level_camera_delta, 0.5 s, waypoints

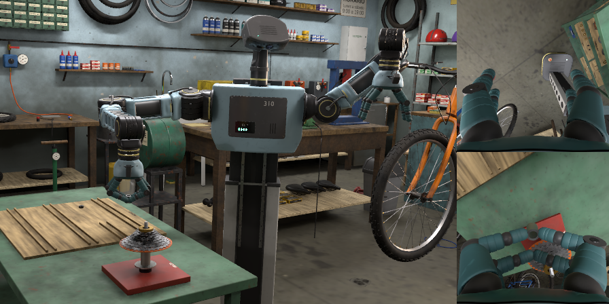R -269 425 1481, 0 100 1, 98 0 18, 11, tips 19 -13 108, 19 14 109, -19 7 108, -19 -6 107. L 470 151 1581, 0 100 0, -100 0 3, 112, tips 19 66 131, 19 -66 131, -19 -66 131, -19 66 131. Base. Camera 595, 1 17 98, 100 -4 0

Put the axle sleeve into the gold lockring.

R561490390499500500489t500503498i500495497m500498498r500502498 L501500500 B500500500
